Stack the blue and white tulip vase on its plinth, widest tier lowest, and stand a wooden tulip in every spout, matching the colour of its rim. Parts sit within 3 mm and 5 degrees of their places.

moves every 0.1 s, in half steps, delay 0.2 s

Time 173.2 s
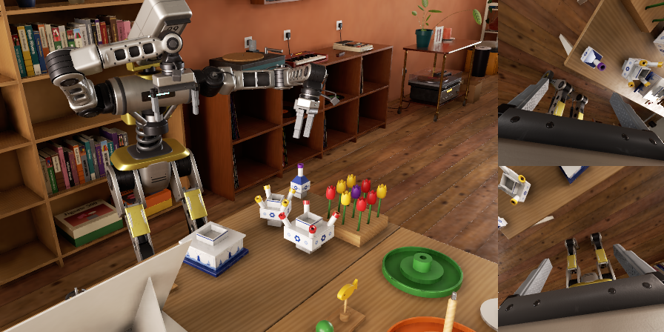C524 R442605583500600500413500450110e374561560 L539640625477595478462470412110e528606705

L481500445506510500500e515506436
L481494445507510496500e512500436
L481488448507510493500e509496436
L484484451507510490500e508486438
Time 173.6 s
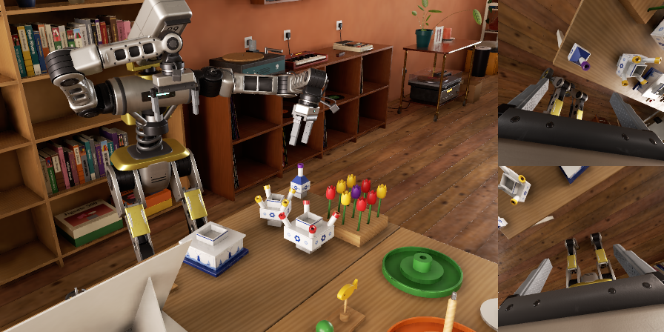C524 R442605583500600500413500450110e374561560 L535641614474595483457473414110e532611692

L485480455508510489500e505480441
L487476459508508489500e502476446
L490476465507508487500e501470450
L493476468507506484500e499468458
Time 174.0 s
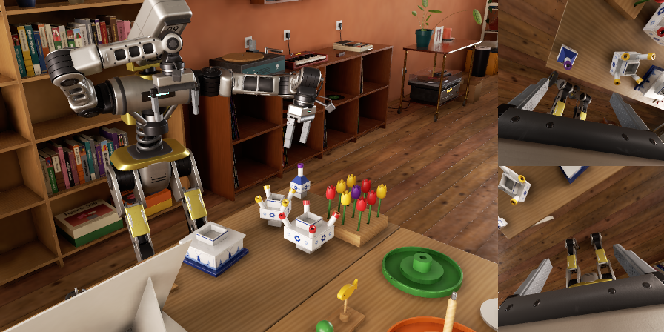C524 R442605583500600500413500450110e374561560 L531637604480598491449482416110e533608678

L495474473507504484500e498470459
L497474477505504486500e494474466
L497476480504504487500e495474473
L498480484504502490500e496476482
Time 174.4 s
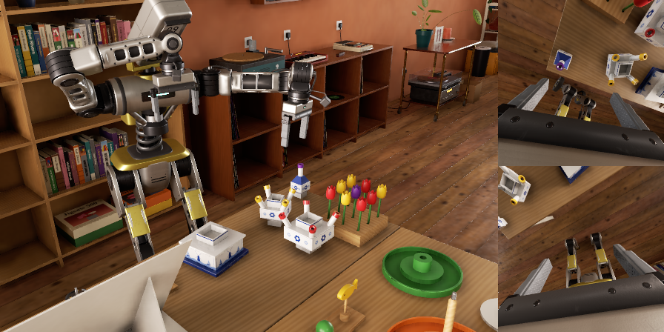C524 R442605583500600500413500450110e374561560 L530632597491600497445492417110e533602668

L498484487503500491500e496478482
L499486493501500493500
L499490496501502496500
L500494497
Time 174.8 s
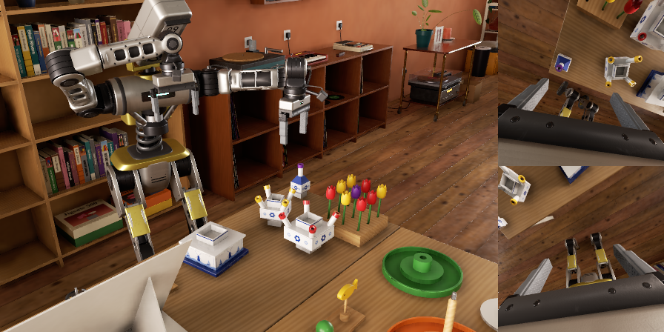C524 R442605583500600500413500450110e374561560 L529628594498600499443498418110e532597663

L501500499501500499500
hold
hold
hold
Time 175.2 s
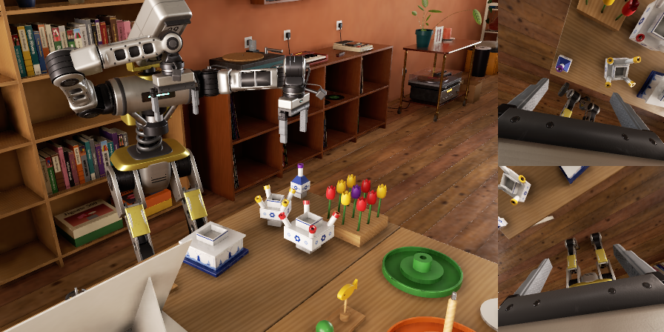C524 R442605583500600500413500450110e374561560 L530627594500600500443500418110e532595662

R500498500e500496500 L500496500e501496501
R500488500e500486500 L500488500e501486501
R500476500e500474500 L500476500e501474501
R500462500e500464500 L500462500e500464500
R500452500e501458501 L500452500e500456500
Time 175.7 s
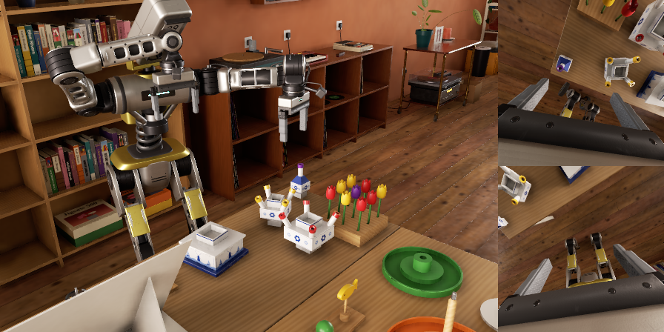C524 R442603583500600500413500450110e374560560 L529625594500600500443500418110e532594662

R500448500e501456501 L500448500e499454499
R500454500e500456500 L500454500e500458500
R500456500e500456500 L500456500e500458500
R500458500e500456500 L500458500e500458500
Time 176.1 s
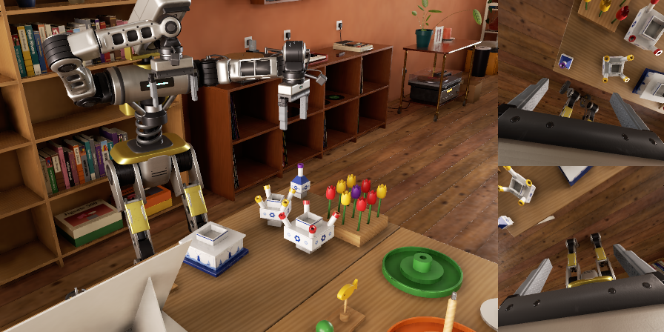C524 R442593583500600500413500450110e374552560 L529615594500600500443500418110e532585662

R500458500e500456500 L500458500e500456500
R500456500e500456500 L500456500e500456500
R500458500e500458500 L500458500e501456501
R500460500e500458500 L500460500e501458501
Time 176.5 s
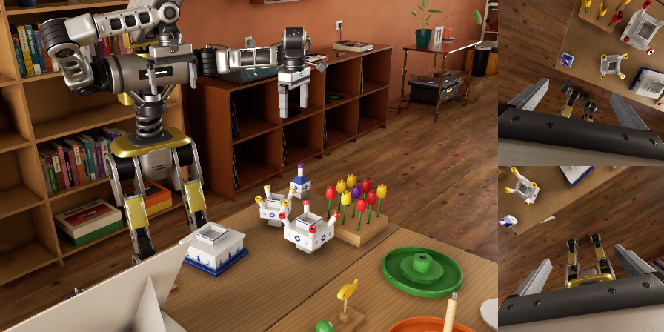C524 R442584583500600500413500450110e374542560 L529606594500600500443500418110e532576661

R500458500e500458500 L500458500e500458500
R500458500e500458500 L500458500e500458500
R500464500e499460499 L500464500e501460501
R500476500e500466497 L500476500e501468504
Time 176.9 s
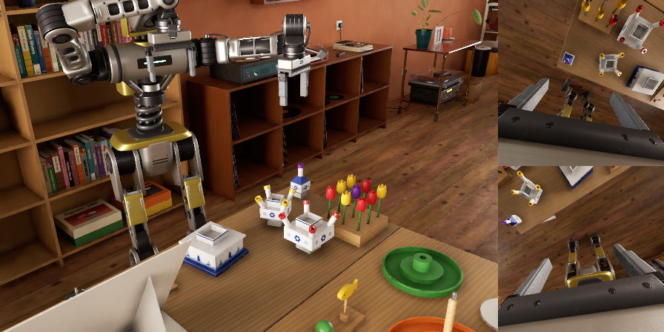C524 R442574583500600500413500450110e374533560 L529596594500600500443500418110e532567662

R500490500 L500490500
R500498500
hold
hold
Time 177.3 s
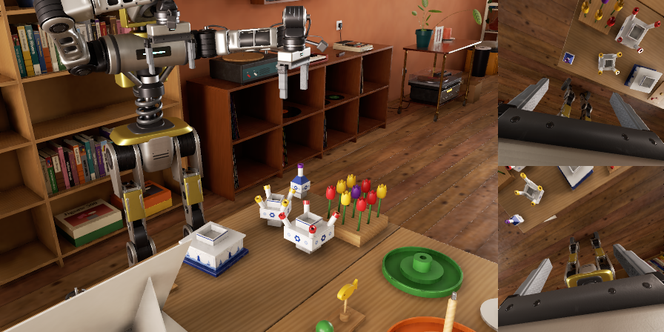C524 R442571584500600500413500450110e374526560 L529592594500600500443500418110e532561662

hold
hold
B508500495
B522500486
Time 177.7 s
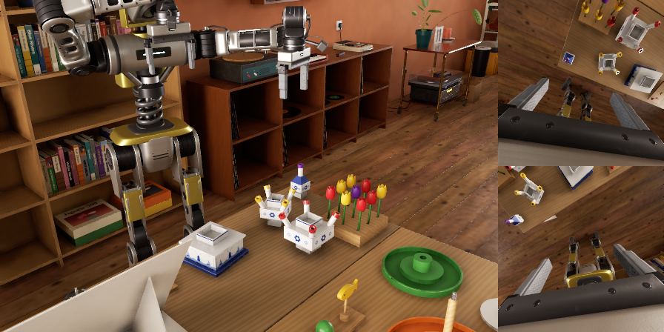C524 R442570584500600500413500450110e374527560 L529592594500600500443500418110e532561662

B537499475
L503504491 B549498467
R500502494 L500502494 B556498462
B556498462
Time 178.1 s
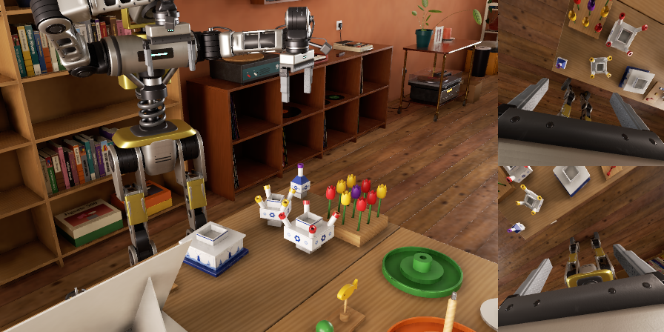C524 R443570573500600500411500455110e374526554 L531592578500600500439500421110e536561650

B550499466
B540499473
B525500483
L501496506
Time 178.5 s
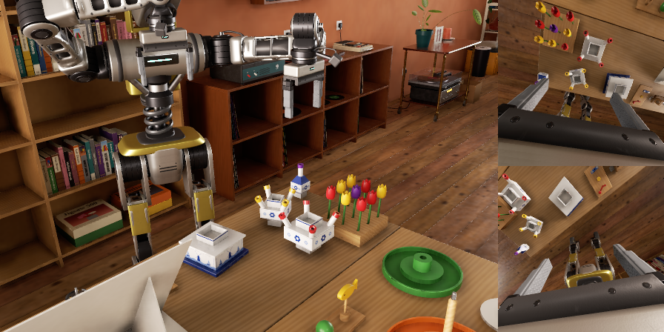C524 R444571548500600500407500464110e373527537 L532592544500600500431500428110e544561615

R500496507
hold
hold
hold
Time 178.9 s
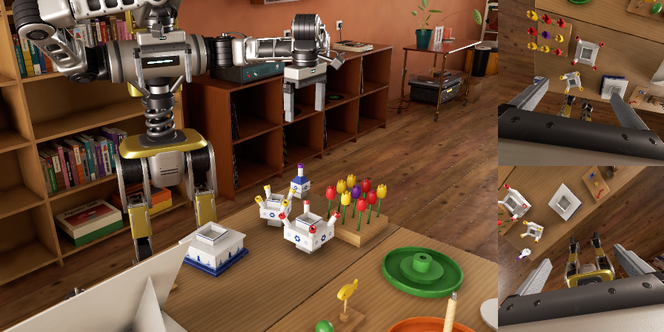C524 R443570544500600500406500466110e373527533 L532592539500600500429500429110e546561605

hold
hold
R472500505 L501526496500500500492e501496506
R443500509 L504558491500500500483e503504507
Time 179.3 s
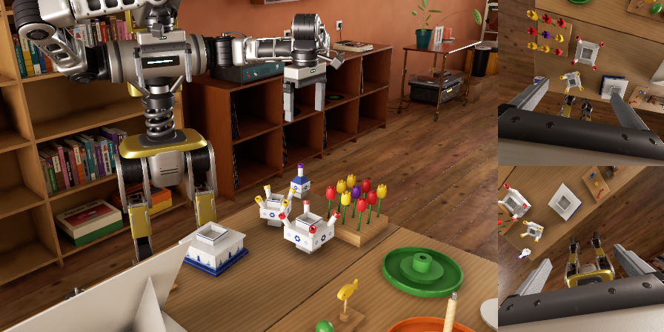C524 R443570544500600500406500466110e373526533 L532592539500600500429500429110e546561606

R413500514 L505586486
R397498520 L504602483500500500492
R389500521e392514516 L507612483
R387500520e391518525 L508612481498500499492
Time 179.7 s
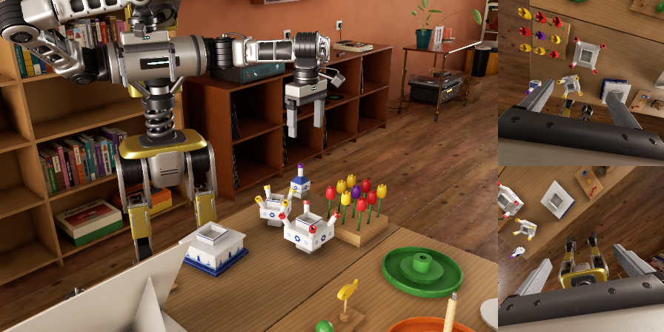C524 R430570547500600500406500466110e363528533 L532605537500600500429500429085e546562606

R387500520e394528532 L506612480
R390500520e399536538 L505614482500500500492
R407500516 L507612483
R429500512 L507608483497500501496
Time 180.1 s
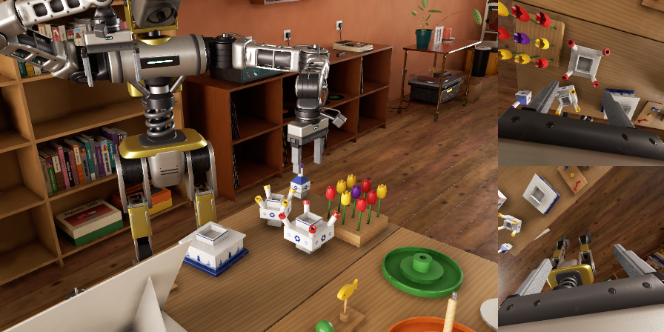C524 R406570551501600500406501466110e340532538 L534630533500600500429500429069e545571604

R459498506 L506592485
L505570489
L503538492
hold
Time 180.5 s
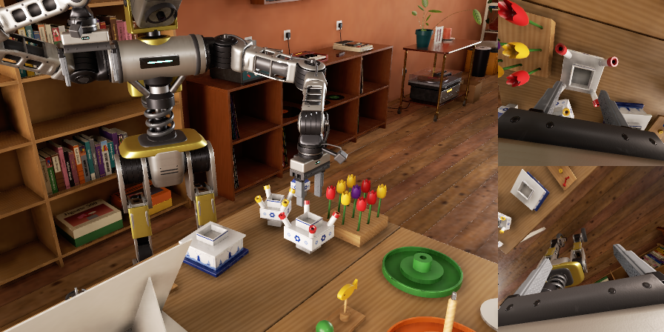C524 R394570553501600500406500466110e326539545 L535651530500600500429500429065e542580601

L500500500500500500500
L500498500
hold
L500502500
L501518503
L501536503
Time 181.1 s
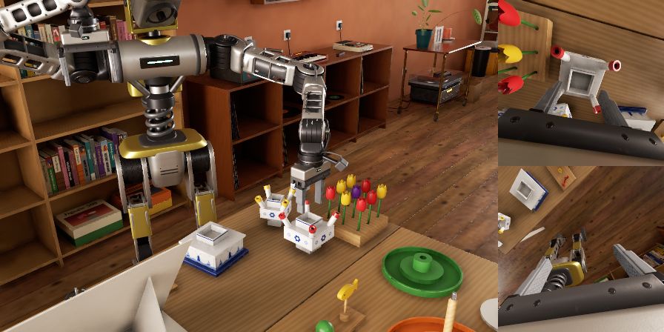C524 R394570553500600500406500466110e326539544 L535654529500600500429500429065e541583599

L501548503
L500550500
L500544500
L500534500
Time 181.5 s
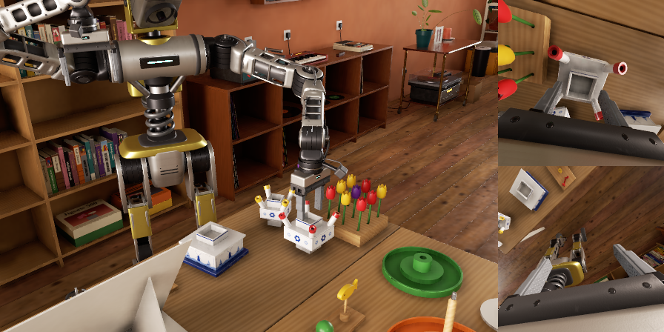C524 R394570553500600500406500466110e326539544 L536660529500600500429500429065e540586599

L502518501
L500506500
hold
L498500499500500500460
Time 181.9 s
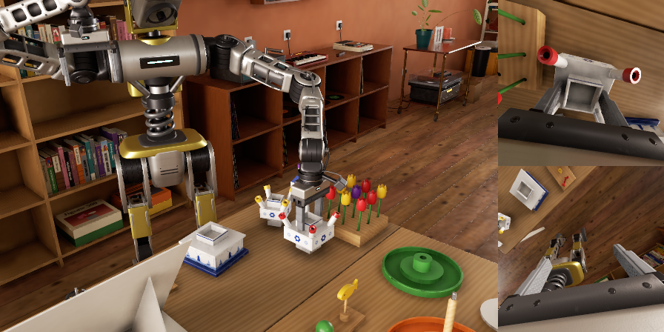C524 R394570553500600500406500466110e326539544 L536668529500600500429500429065e538589598

L498500499500500500460
L500500500500500500460
L500500500500500500490
L500500500500500500490
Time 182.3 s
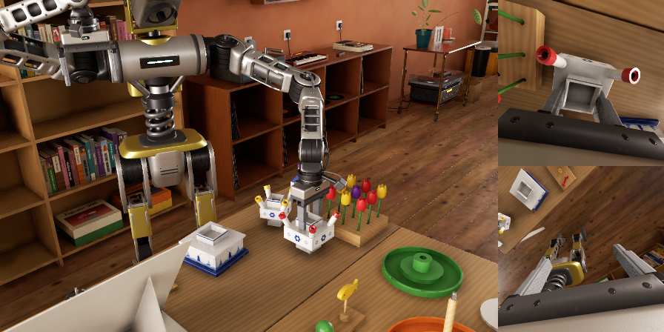C524 R394570553500600500406500466110e326539544 L535668529500600500429500429052e538589598

L500500500500500500490
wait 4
L502478501e508482503
L499454502
R499500502 L494422498498496499500
L485404497
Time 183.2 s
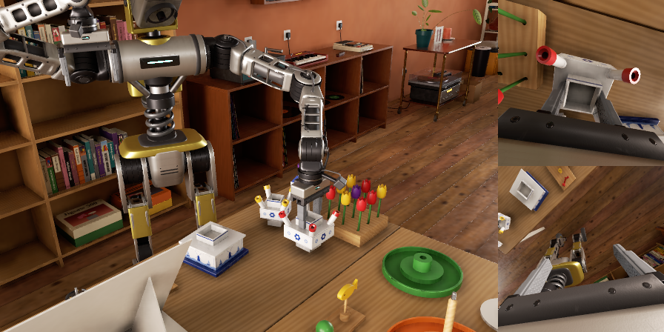C524 R394570553500600500406500466110e326539544 L536665530500600500429500429052e539588598

L470396494500496500500
L451404493502494501500
L427424489499494502500
L410448487500494500500e487480472
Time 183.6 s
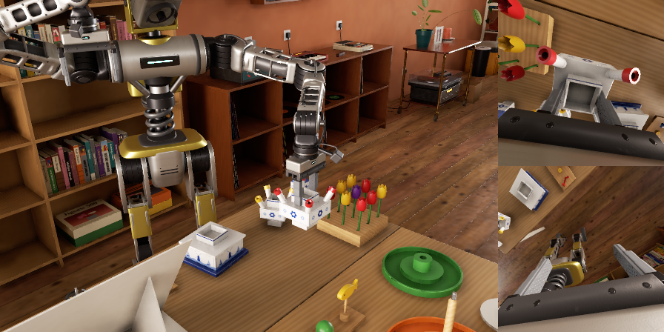C524 R394570553500600500406500466110e326539544 L531646529500600500431500427052e542581600

L398474486500496500500e480490465
L395494487500496500500e473500458
L394510488500494500500e467512456
L394514486500494500500e459516450
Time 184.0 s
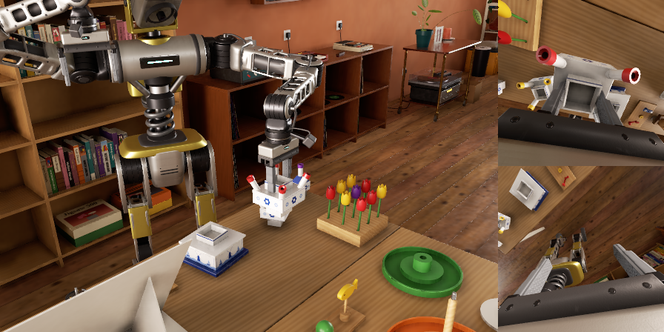C524 R394570553500600500406500466110e326539545 L512637526500600500434500425052e539577594

L394516486499496502500e454514450
L394516486499496502500e450512449
L398516486500494500500e446514451
L406516489e445514456
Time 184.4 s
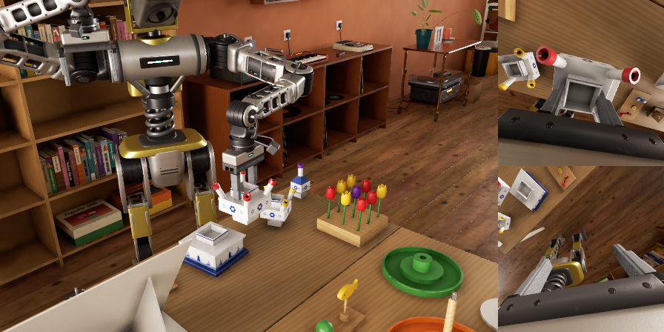C524 R394570553500600500406500466110e326539544 L492640524500600500437500422052e531579584

R500500500 L426512491500496500500e456510468
L448506494e469506479
L475502498
hold
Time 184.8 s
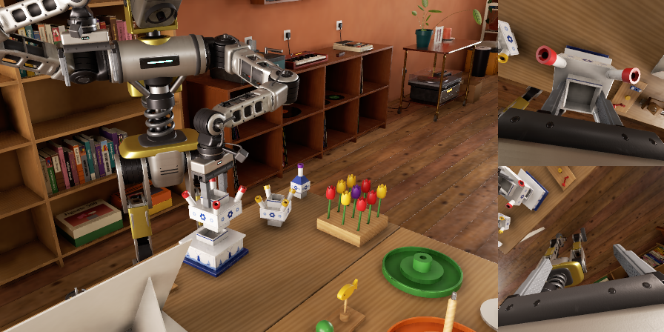C524 R394570553500600500406500466110e326539545 L471644521501600500440500420052e520582575

L500498500
L500496500
hold
hold
L500496500
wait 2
L500508500
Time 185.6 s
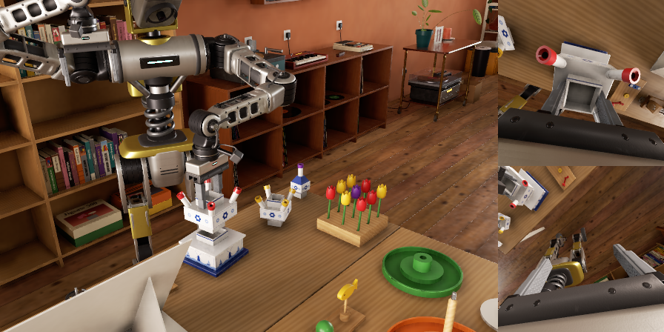C524 R394570553500600500406500466110e326539544 L469645521500600500440500420052e518583573

L500518500
L499524502
L500522500
L500518500
L500516500500500500514
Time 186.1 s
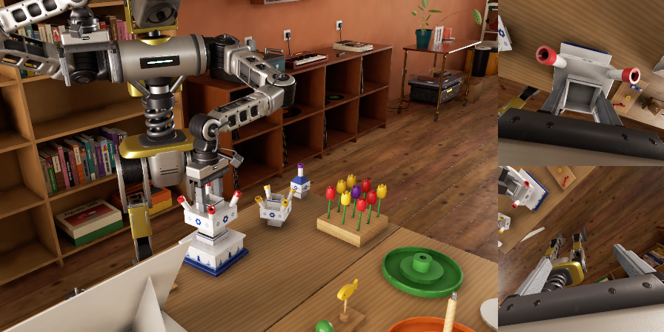C524 R394570553500600500406500466110e326539544 L469648521500600500440500420052e517584574

hold
hold
hold
hold
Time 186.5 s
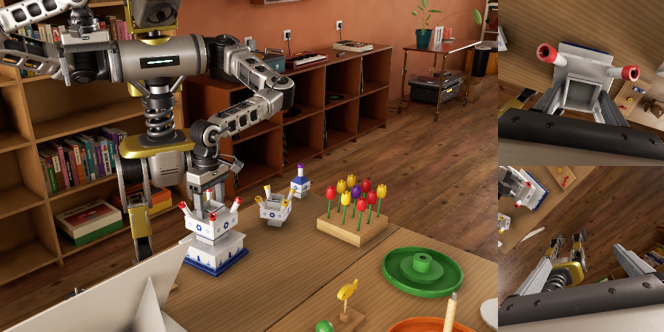C524 R394570553500600500406500466110e326539544 L469651521500600500440500420066e517586574

hold
hold
L500502500
hold
L500502500
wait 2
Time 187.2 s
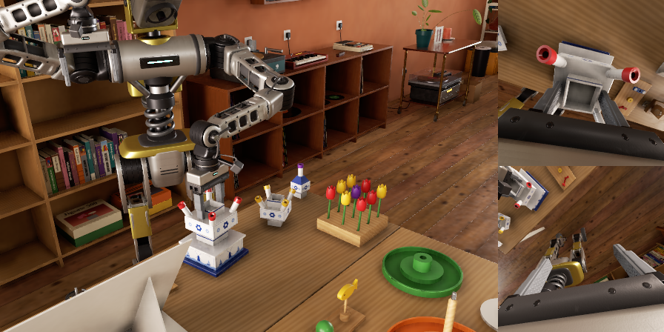C524 R394570553500600500406500466110e326539544 L469651521500600500440500420066e517586574

hold
L500474500
L502444501
L507414507500496500500
L516404516500492500500e529452510
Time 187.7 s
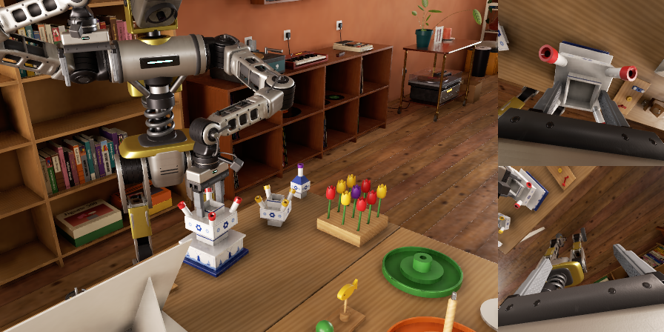C524 R394570553500600500406500466110e326539544 L469648521500600500440500420066e517586574

L539428539500488500500e549458528
L563464560500488500500
L576504573502488501500
L576530573502488501496
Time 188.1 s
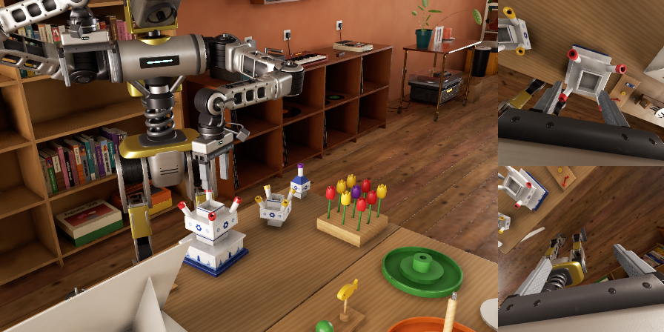C524 R393570553500600500406500466110e326539544 L475632527500600499445500416066e524577577

L574548572503486499500
L573552571501486498497
L572554568500488500500
L572554568500488500497
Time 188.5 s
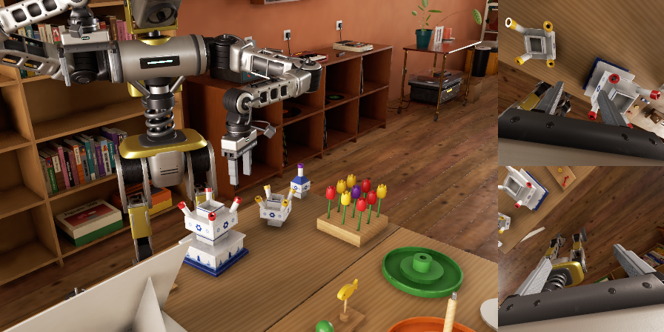C524 R394570553500600500406500466110e326539545 L491638542500600500454500411059e538579593

L572554568500488500500e532498587
L570552567500488500500
L558544557500488500500
L546534543501492498500
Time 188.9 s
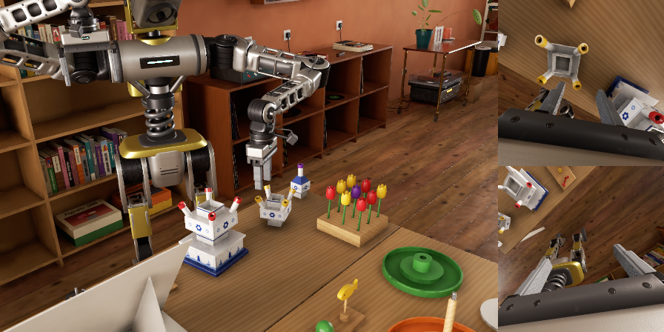C524 R394570553500600500406500466110e326539545 L506650557500600499462499408056e547581612

L525518524
L509506508500498500500
L500500500
hold
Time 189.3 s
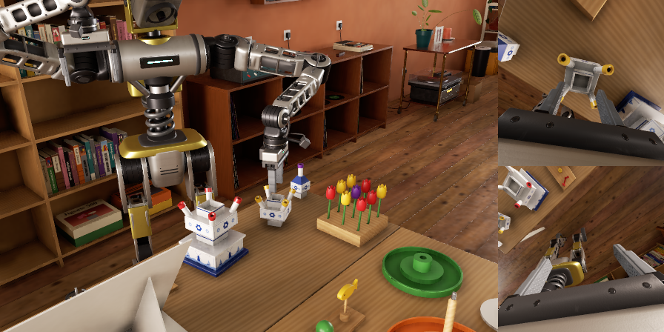C524 R394570553500600500406500466110e326539544 L514656564500600500466500406056e550580624

hold
hold
L500518500
L500538500
L499550502
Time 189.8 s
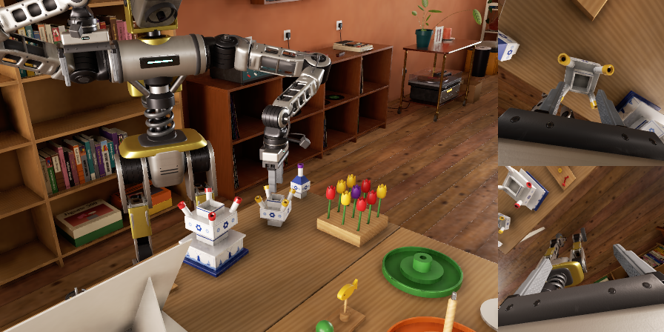C524 R394570553500600500406500466110e326539544 L514656564500600499467499406056e550580624

L500550500
L500542500
L500532500
L500518500
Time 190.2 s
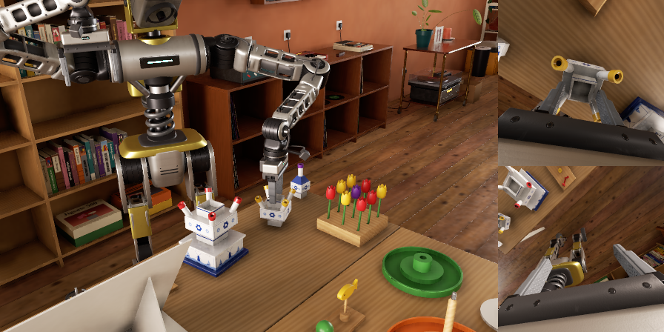C524 R394570553500600500406500466110e326539544 L514666564500600500467500406056e548584622

hold
hold
L500500500500500500460
L500500500500500500460
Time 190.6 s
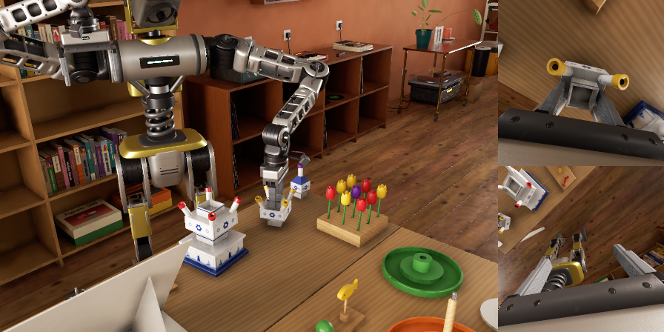C524 R394570553500600500406500466110e326539544 L514669564500600500467500406056e548586622

L500500500500500500460
L500500500500500500490
L500500500500500500490
L500500500500500500490
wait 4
L498478499500502500500
L493454496
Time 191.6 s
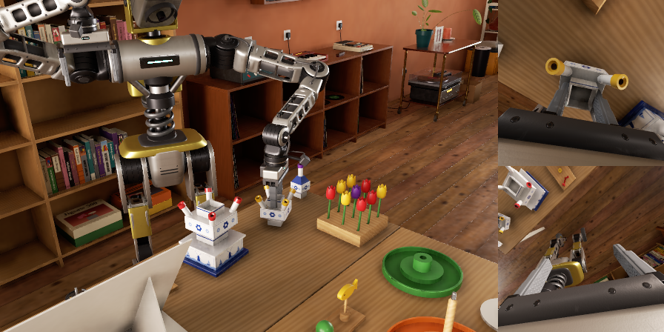C524 R394570553500600500406500466110e326539544 L514669564500600500467500406042e548586622

L484426484500506500500
L473408472500510500500e502468475
L466400465500510500500
L463400462500510500500
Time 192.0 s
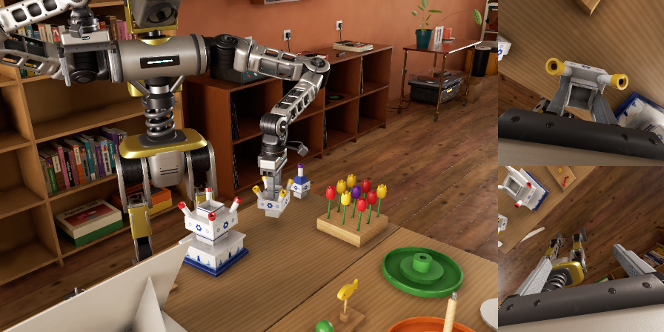C524 R394570553500600500406500466110e326539544 L512658562500600500464500407042e549583622

L460400463500510500500
L459402460500512500500
L453408456500512500500
L447416450500510500500
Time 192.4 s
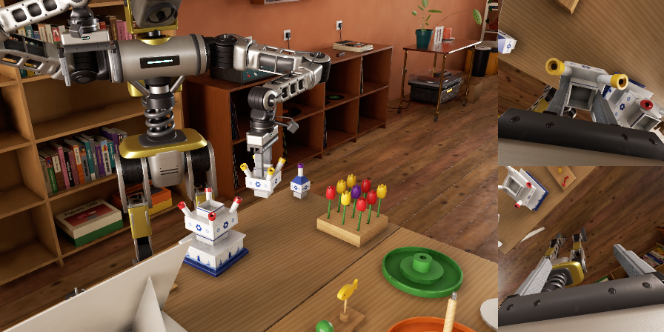C524 R394570553500600500406500466110e326539544 L504637554500600500457500410042e548577613

L437432440500510500500
L430450433500510500500e451478411
L424474427500510500500e443486413
L422496423499510502500e435494417
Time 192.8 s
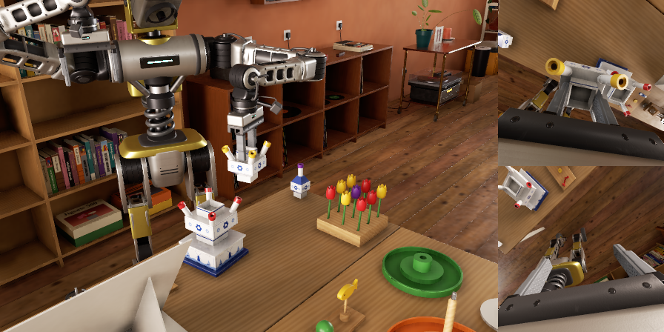C524 R394570553500600500406500466110e326539544 L492621543500600500449500414042e542572598

L424520427499512502500
L431530434497510501500
L447532450498508499500
L465526466
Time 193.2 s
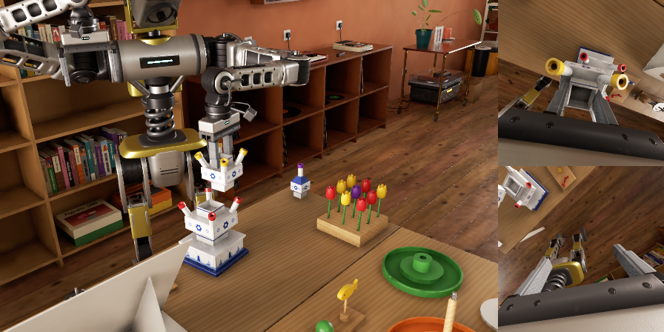C524 R394570553500600500406500466110e326539544 L476621527500600501443500418042e528571580

L482516483
L495504494499502502500
hold
hold
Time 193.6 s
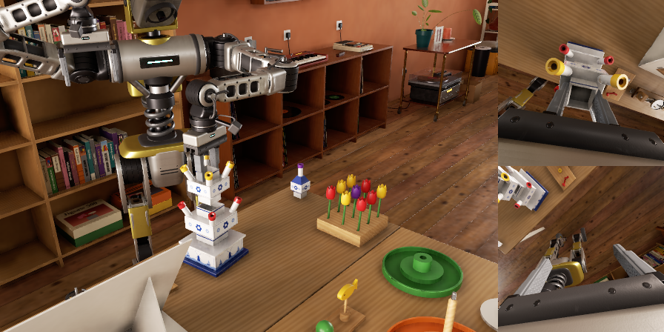C524 R394570553500600500406500466110e326539544 L469626521500600500441500420042e519574573

L500510500
L500520500
L500526500501500498500
L500524500
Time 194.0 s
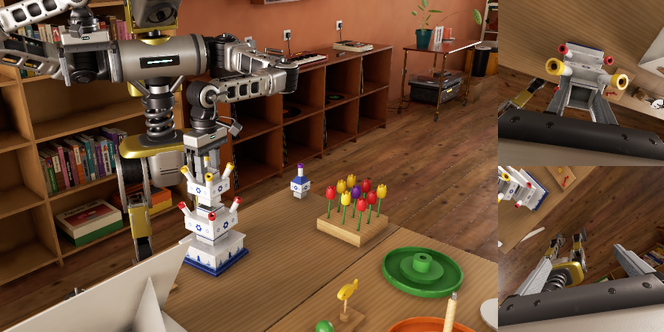C524 R394570553500600500406500466110e326539544 L469627521500600500440500420042e519574573

L500518500
L500514500500500500514
L500508500
hold
